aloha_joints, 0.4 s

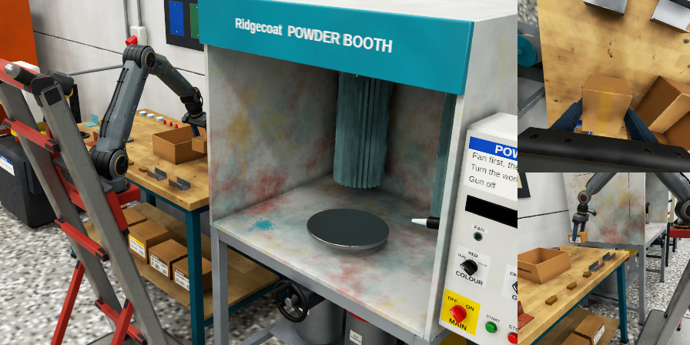R joints -21 30 98 -9 33 21, 685 231 1007, 34 4 -94, -12 99 0, 80. Torso joints 668. Camera -923 -1823 1923, 64 67 -38, 72 -69 0
[-0.374, 0.523, 1.714, -0.159, 0.573, 0.370, 0.62, 0.668]

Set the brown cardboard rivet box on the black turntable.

[-0.349, 0.385, 1.888, -0.145, 0.621, 0.422, 0.55, 0.668]
